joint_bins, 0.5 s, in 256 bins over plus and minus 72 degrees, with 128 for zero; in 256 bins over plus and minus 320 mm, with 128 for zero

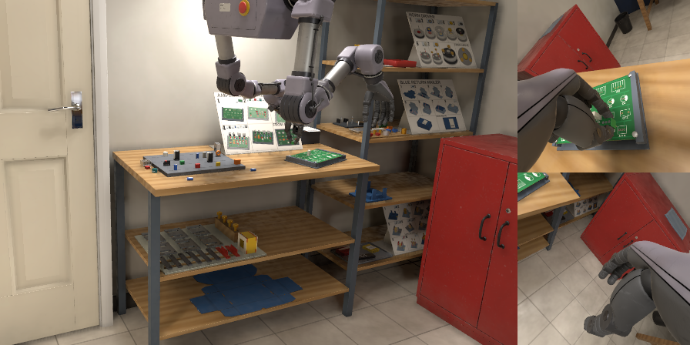R joints -15 3 140 -1 -100 0, 313 -288 283, -21 -6 -98, 98 0 -21, 60, tips 15 9 125, 24 84 126, 5 84 125, -14 85 122, -36 84 110. L joints 13 5 76 40 -72 -68, 498 210 92, 2 -2 -100, -48 87 -2, 0, tips 13 -36 124, 21 -56 125, 5 -45 63, -12 -42 56, -28 -39 51. Torso joints 659. Base. Camera -1194 -1232 564, 69 67 -27, 71 -70 6

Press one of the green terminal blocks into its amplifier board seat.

128 128 128 128 128 128 160 128 128 128 128 128 128 128 128 128 128 128 128 128 128 128 131 126 122 127 130 127 0 128 128 128 128 128 128 128 128 128 128 128 128 128 127 128 128 128 128 128
